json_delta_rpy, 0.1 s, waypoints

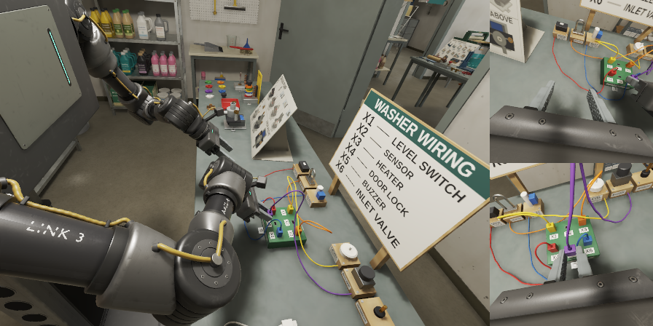R 577 0 94, 71 0 -70, 1 -100 1, 19. L 481 203 167, 71 0 -70, -1 -100 -1, 63. Base. Camera 410 -427 638, 15 77 -62, 99 -13 8

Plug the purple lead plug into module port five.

{"right": {"position": {"x": 25.6, "y": 4.4, "z": -1.9}, "rotation": {"roll": 0.0, "pitch": 0.2, "yaw": 0.5}, "grip": 0.00}, "left": {"position": {"x": 0.1, "y": -0.3, "z": 0.1}, "rotation": {"roll": 0.3, "pitch": -0.2, "yaw": -0.1}}, "base": {"forward": -0.8, "left": 0.0, "turn_left": 0.0}}
